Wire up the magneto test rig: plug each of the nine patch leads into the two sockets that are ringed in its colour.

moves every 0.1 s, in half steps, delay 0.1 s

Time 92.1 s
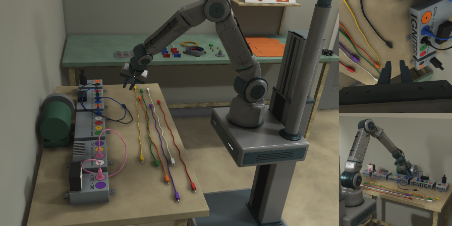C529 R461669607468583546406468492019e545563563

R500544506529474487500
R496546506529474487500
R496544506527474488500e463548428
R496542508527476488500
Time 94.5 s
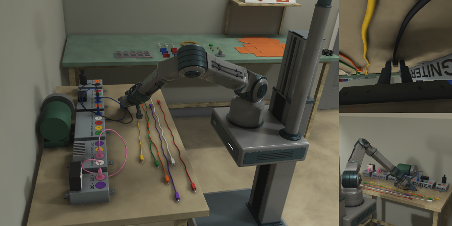C529 R455695615460564566415500448019e524602526

hold
hold
hold
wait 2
R503496497492506503500
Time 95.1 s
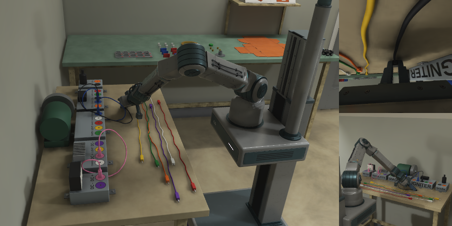C529 R455695615460564565415500448011e524601527

R506486493487512505500
R510466488480518509500
R512448481474522512500
R515438477471524513500
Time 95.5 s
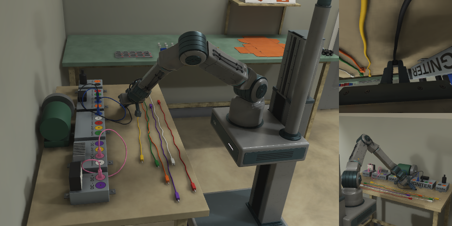C529 R457691613463569562410491456011e528585540

R514434480471526513500
R514434480470526511500
R513434478472526510500
R512434481473526512500
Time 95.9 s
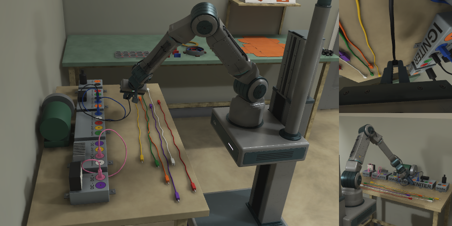C529 R460677608467578553406476477011e539568559

R510436481471524513500
R505434490471524513500
R497434503471526513500
R481446518473526512500
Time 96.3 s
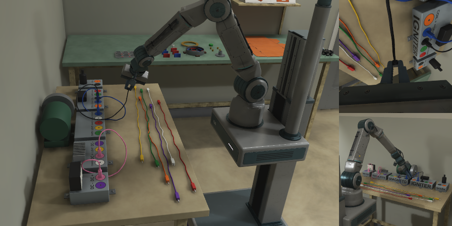C529 R461664606468585542406465500011e550560569

R468460533473524512500
R458476548473524512500
R455490553471526513500
R455498553471526513500
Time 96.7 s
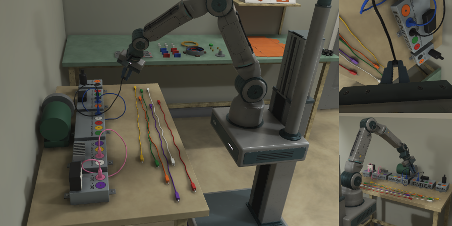C529 R454656613467589531412459524011e547561578

R455500553473524512500
R456500555473524512500
R454500555471526513500
R454500555471526515500
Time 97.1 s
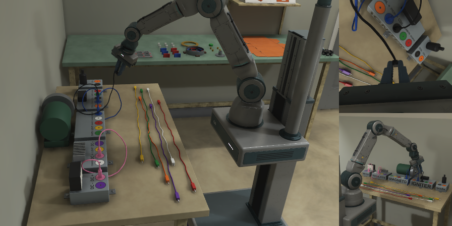C529 R445656624464592519422460548011e541566588

R455500553473526514500
R455500553473524512500
R455500553473524512500
R456500555471526515500
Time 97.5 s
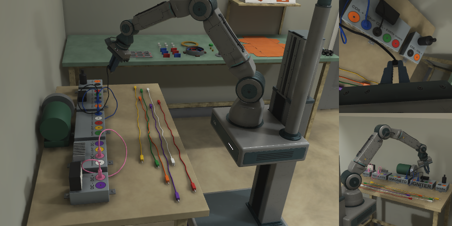C529 R436656635458591507436465569011e535573599

R455502553471526515500
R455508551473526512500
R454518549473524512500
R458532541473524514500
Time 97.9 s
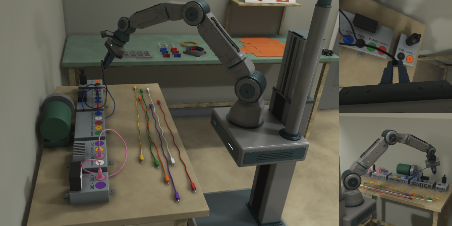C529 R426657646451587498453476585011e529582610

R466544534471526515500
R472554523471526513500
R479558512473524512500
R487554505478520510500
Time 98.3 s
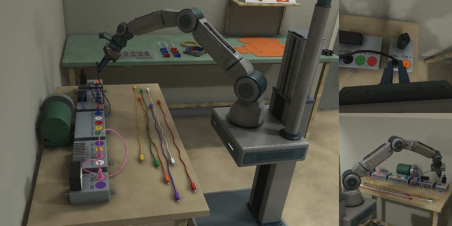C529 R419667652442581490471491595011e526591619

R493544498484516508500
R497530497491510505500
R497520499
hold
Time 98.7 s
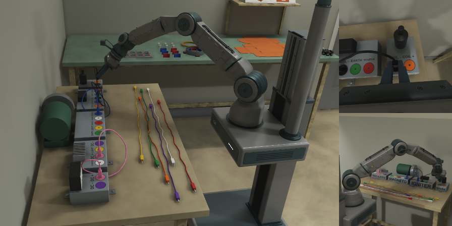C529 R418675652437577488481500598011e526594622

hold
hold
hold
R501502497
R501506497500498500500
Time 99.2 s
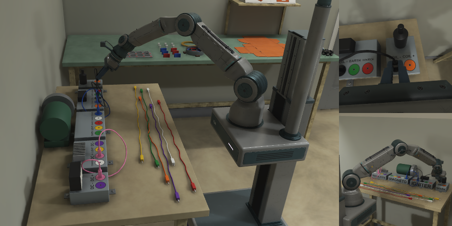C529 R418676652437577488481500598011e526594622

R499510498
R500512500e492508496
R499512498e494506496
R501512497
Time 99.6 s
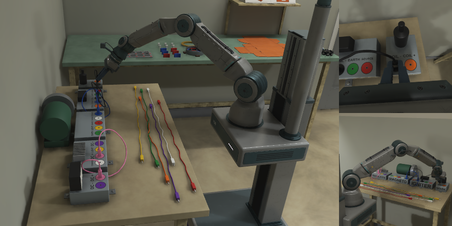C529 R417678652437577488480499598011e525596622

R502514499
R502514499497500499500
R502518499
R502516499
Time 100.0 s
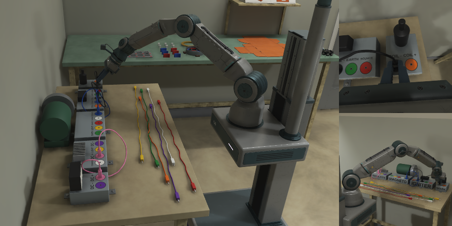C529 R417679652436576487481500598011e525597623

R502520499
R502524499
R502528499
R502528499500500496500
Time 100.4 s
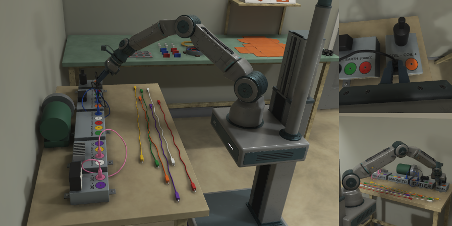C529 R417681652436575487481500598011e526597624

R502530499
R502534499
R502538499
R502544499
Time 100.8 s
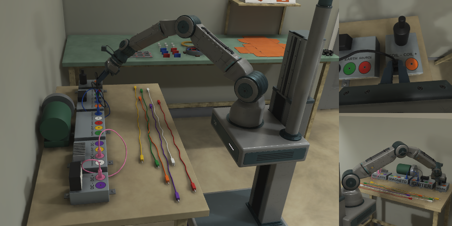C529 R417681652435575488481499598011e526598624

R498504501499500496500
R500504500
R500504500500500496500
hold
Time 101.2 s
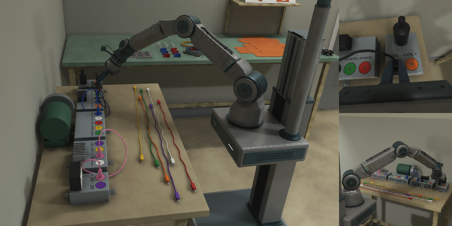C529 R417681652436575487481500598011e526597624

hold
hold
R502500499500500496500
R502496499
hold
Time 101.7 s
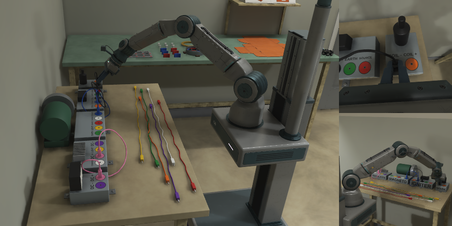C529 R417681652437576487481500598011e525597623

hold
R502498499500500500500
hold
hold
hold
R500500500
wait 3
R500500500500500500510
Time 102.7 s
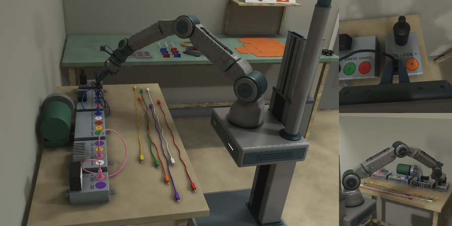C529 R417681652437577488481500598011e525597623

R500500500500500500508
hold
hold
R504496500
R513484501495506493500
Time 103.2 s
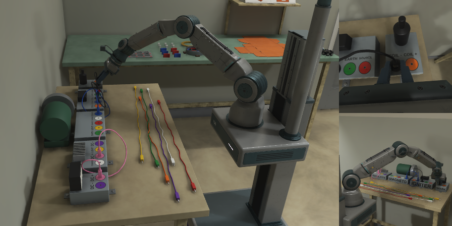C529 R417681652437577488481500598021e525597623

R527466505491510488500
R543440508487516481500
R558422506484520478500
R564410494483522476500
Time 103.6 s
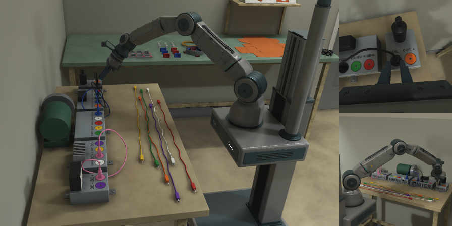C529 R424672653443581487490508599019e528589618

R564418472482522475500
R557444436482522475500
R553474406482520475500
R546492387482520475500
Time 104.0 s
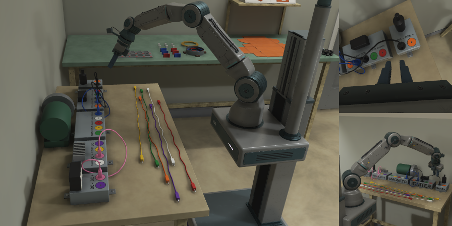C529 R437658645456588485508521597019e534577608

R543500386482522475500
R543502384482522475500
R543502386482522475500
R543502386482520475500
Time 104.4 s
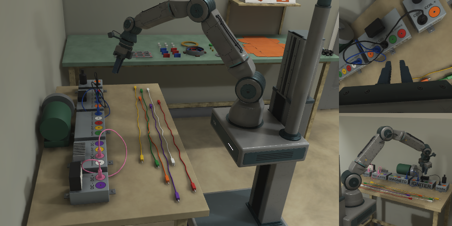C529 R446658621469593479527530592019e537570595

R543504386482520475500
R541502387482522475500
R541502387482522475500
R542502389483522476500
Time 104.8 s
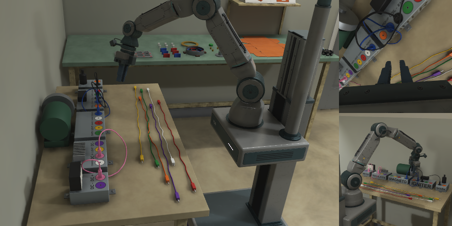C529 R455658598481594471547534582019e541566586

R544502388481522477500
R543502386481520477500
R541502387482520475500
R541502387482522475500
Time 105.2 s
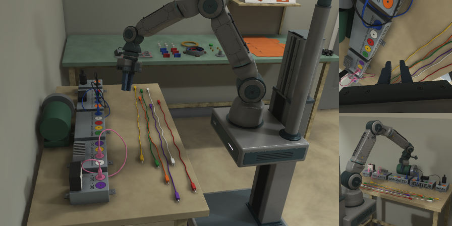C529 R464659575492592461564535569019e544563580

R542502389482522475500
R542502389483522476500
R541502387483520476500
R543502386481520477500
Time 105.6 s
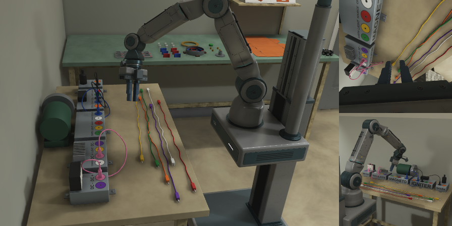C529 R472659551501587451579529553019e547561574

R542506389481522477500
R540524394482522475500
R535546404482522475500
R524574425481522477500
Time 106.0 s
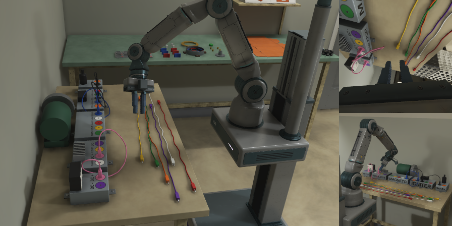C529 R481663529507580440591520537019e545563570

R514592452481522477500
R505590473483522476500e428550497
R501574485483520476500e436550500
R503550490485518482500
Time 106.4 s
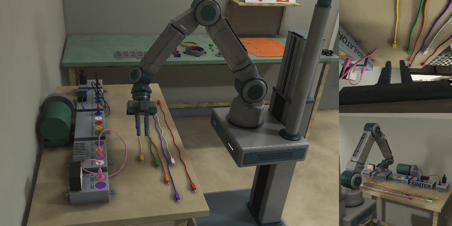C529 R483680519510570429598507520019e532572569

R502530495489514487500
R499512498
hold
R500500500500500500500
